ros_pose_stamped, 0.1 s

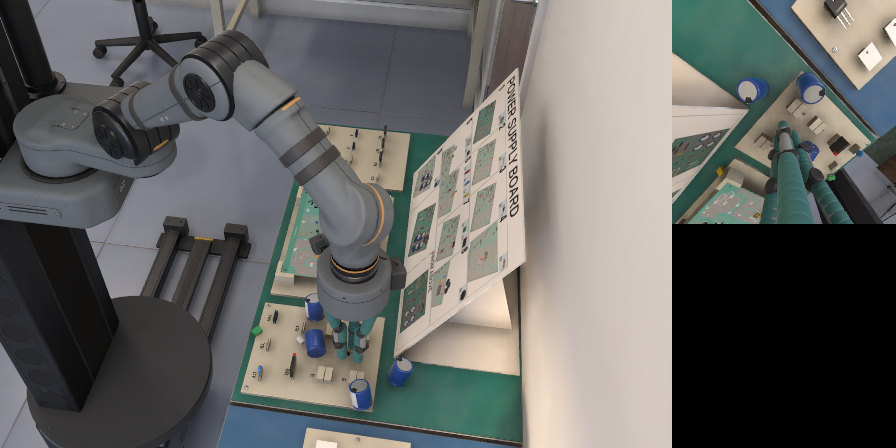R 584 -241 826, 0 -1 -100, -10 -99 1, 13. Base. Camera 655 -861 1775, -10 67 -73, 99 15 0
pose: {position: {x: 0.5842, y: -0.2412, z: 0.8262}, orientation: {x: 0.999, y: -0.052, z: -0.002, w: 0.003}}
gripper: {position: 0.0127}
base: {forward: 0.0000, left: 0.0000, turn_left: 0.000}

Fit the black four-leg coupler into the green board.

pose: {position: {x: 0.5844, y: -0.2412, z: 0.8210}, orientation: {x: 0.999, y: -0.052, z: -0.002, w: 0.003}}
